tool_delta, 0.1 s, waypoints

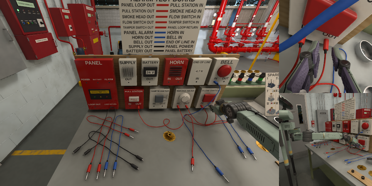R 487 472 586, 20 56 80, 90 -42 7, 24. Base. Camera 565, 0 53 85, 100 0 0

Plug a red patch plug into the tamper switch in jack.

R494488449523504488500 B500500500
